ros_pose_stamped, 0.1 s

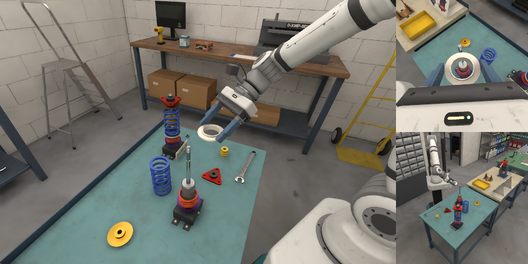R 439 163 348, 8 73 -67, 99 -11 0, 77. Camera 112 446 652, 66 -47 -59, -56 -82 3
pose: {position: {x: 0.4392, y: 0.1630, z: 0.3481}, orientation: {x: -0.682, y: -0.610, z: -0.301, w: 0.269}}
gripper: {position: 0.0767}

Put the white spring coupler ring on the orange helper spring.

pose: {position: {x: 0.4415, y: 0.2086, z: 0.3638}, orientation: {x: -0.688, y: -0.601, z: -0.306, w: 0.269}}
gripper: {position: 0.0668}
